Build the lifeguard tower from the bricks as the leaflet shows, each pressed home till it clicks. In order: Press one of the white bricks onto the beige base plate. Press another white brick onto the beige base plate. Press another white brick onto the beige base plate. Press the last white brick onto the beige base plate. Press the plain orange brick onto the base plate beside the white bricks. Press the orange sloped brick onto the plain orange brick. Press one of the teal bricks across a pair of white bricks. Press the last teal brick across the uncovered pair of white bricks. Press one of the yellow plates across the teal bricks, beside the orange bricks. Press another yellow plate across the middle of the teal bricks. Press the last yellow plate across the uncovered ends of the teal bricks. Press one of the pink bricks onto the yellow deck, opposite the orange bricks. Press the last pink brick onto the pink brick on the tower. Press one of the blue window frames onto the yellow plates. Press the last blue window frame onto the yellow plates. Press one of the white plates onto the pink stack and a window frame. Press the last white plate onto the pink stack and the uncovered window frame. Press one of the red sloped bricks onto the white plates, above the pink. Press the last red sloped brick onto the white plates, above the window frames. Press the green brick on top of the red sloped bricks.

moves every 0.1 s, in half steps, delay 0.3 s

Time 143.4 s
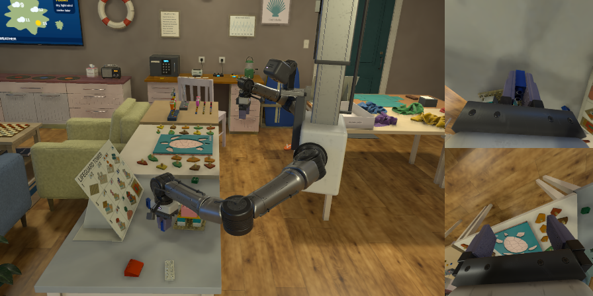C521 R538636740500600500475500403094e609621764 L453691545500600499412500547015e519649497

L572460581501478498500e485492516
L573474583501476498500e480494525
L568504579500478500500
L561534570500478500500
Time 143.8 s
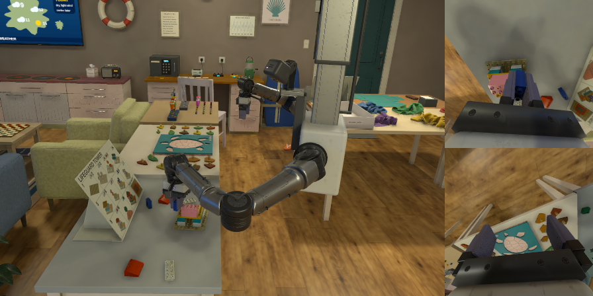C521 R538636740500600500475500403094e609621764 L464677558500600500406500533015e517646498

L544558549501482498500
L522564526501486498500
L508552507501490498500
L502534501500494500500
